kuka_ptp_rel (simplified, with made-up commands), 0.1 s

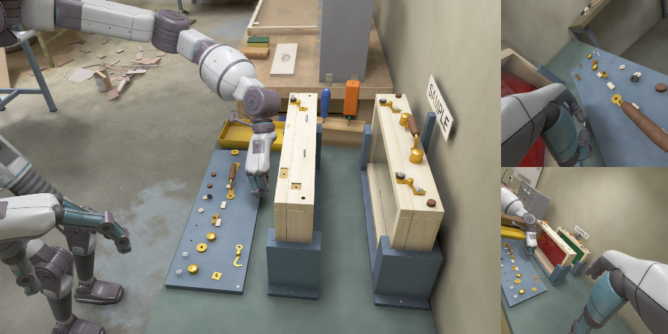R joints 74 99 -54 111 118 -34 -29, 620 -516 346, 25 15 -96, 84 46 29, 119, tips 21 -14 152, 30 130 154, 6 130 155. L joints 91 28 -86 71 102 -49 -64, 812 22 20, 15 0 -99, 2 100 1, 8, tips 24 -37 133, 27 -76 136, 9 -55 81. Torso joints 471. Base. Camera 952 -829 783, -16 77 -62, 99 15 -6

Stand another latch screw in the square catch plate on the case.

R: PTP_REL {A1 -0.10, A2 -0.06, A3 -0.13, A4 -0.03, A5 -0.03, A6 0.09, A7 -0.06}
L: PTP_REL {A1 -0.05, A2 -1.15, A3 -0.23, A4 -0.47, A5 -0.03, A6 -0.58, A7 0.62}
L: GRIP(0.0)
SET_torso({t1 1.0})
